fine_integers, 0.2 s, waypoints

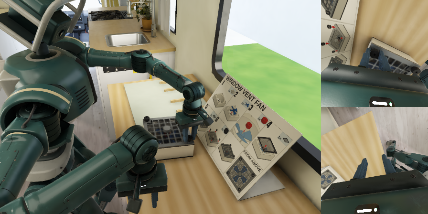R 294 -397 1028, 0 2 -100, -100 2 0, 43. L 506 -98 952, 0 0 -100, -98 -21 0, 25. Base. Camera 281 -722 1543, 14 81 -56, 99 -17 0
29405,-39714,102818,-21930,22304,213,4253,50556,-9765,95240,24410,-19740,63,2465,0,0,0

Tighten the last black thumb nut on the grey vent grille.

29400,-39738,102794,-21931,22303,215,4253,50559,-9762,95239,21017,-23311,56,1878,0,1,0
